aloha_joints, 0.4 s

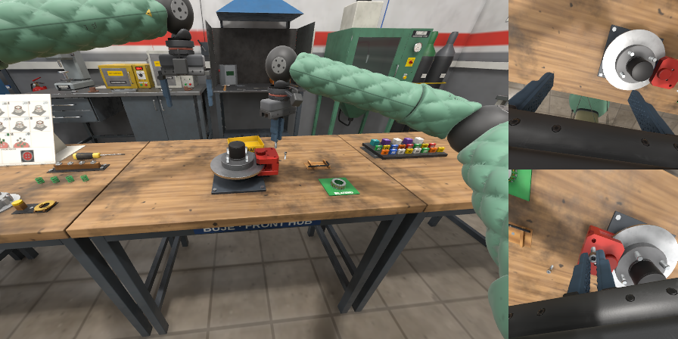R joints 101 41 -80 107 103 -104 -146, 722 -141 178, 0 0 -100, -54 84 0, 10. L joints 119 36 -94 96 -66 100 -119, 750 124 289, 0 0 -100, 0 -100 0, 110. Torso joints 478. Base. Head -6 31. Camera 152 -10 410, 85 -9 -53, -10 -99 0
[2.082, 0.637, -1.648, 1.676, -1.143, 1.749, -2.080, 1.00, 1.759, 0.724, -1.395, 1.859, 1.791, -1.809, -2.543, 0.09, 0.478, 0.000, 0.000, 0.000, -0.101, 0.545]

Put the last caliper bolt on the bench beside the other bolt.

[2.082, 0.636, -1.647, 1.674, -1.143, 1.750, -2.081, 1.00, 1.789, 0.697, -1.412, 1.765, 1.792, -1.820, -2.381, 0.00, 0.477, 0.000, 0.000, 0.000, -0.101, 0.545]
